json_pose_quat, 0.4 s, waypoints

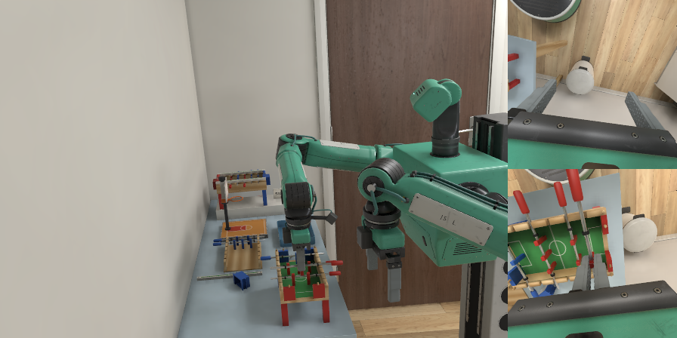R 509 101 934, 1 0 -100, 6 100 0, 6. L 396 436 1071, 0 0 -100, 0 100 0, 110. Base. Camera 665 1196 1550, -4 -96 -28, -99 7 -9
{"right": {"position": [0.509, 0.101, 0.934], "rotation": [0.004, 0.032, 0.999, -0.001], "gripper": 0.006}, "left": {"position": [0.396, 0.436, 1.071], "rotation": [0.001, 0.000, -1.000, 0.001], "gripper": 0.110}, "base": [0.000, 0.000, 0.000]}

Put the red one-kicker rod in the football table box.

{"right": {"position": [0.509, 0.101, 0.926], "rotation": [0.002, 0.028, 1.000, -0.003], "gripper": 0.000}, "left": {"position": [0.395, 0.436, 1.071]}}
